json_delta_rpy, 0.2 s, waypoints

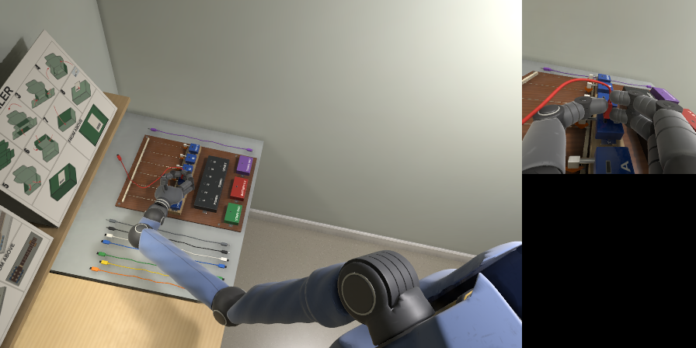R 235 -1059 78, -67 -71 -22, -74 65 17, 1, tips 0 -13 160, 15 10 161, -15 10 162. Base. Camera 505 -137 1557, -32 -45 -83, -90 42 12

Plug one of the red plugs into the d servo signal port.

{"arm": {"position": {"x": 3.6, "y": 3.9, "z": -2.2}, "rotation": {"roll": -1.9, "pitch": 2.6, "yaw": -0.1}, "thumb": {"thumb_x": 0.0, "thumb_y": 10.1, "thumb_z": -6.1}, "index": {"index_x": 0.0, "index_y": -8.2, "index_z": -4.0}, "middle": {"middle_x": 0.0, "middle_y": -9.9, "middle_z": -5.1}}, "base": {"forward": 0.0, "left": 0.1, "turn_left": 0.0}}
